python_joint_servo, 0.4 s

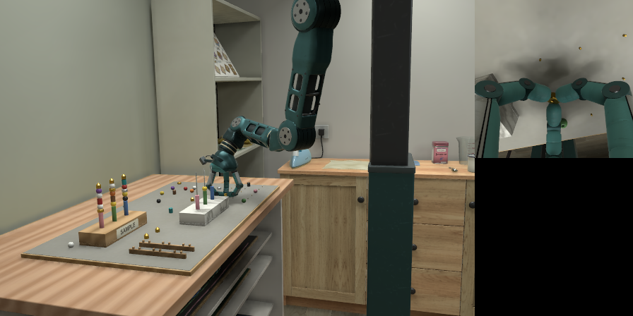R joints 35 7 92 39 -90 104, 411 -150 27, 0 0 -100, -72 -69 0, 11, tips 0 -13 135, 10 6 135, -15 9 135. Torso joints 813. Base. Camera -109 1277 405, 31 -94 -16, -95 -31 -3
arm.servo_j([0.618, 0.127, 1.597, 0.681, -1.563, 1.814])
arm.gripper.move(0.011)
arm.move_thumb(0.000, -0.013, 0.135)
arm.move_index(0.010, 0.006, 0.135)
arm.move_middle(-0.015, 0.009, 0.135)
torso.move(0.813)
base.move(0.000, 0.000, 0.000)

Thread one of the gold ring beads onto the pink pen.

arm.servo_j([0.552, 0.145, 1.893, 0.698, -1.809, 2.017])
arm.gripper.move(0.000)
arm.move_thumb(0.000, -0.011, 0.134)
arm.move_index(0.006, 0.004, 0.134)
arm.move_middle(-0.010, 0.005, 0.132)
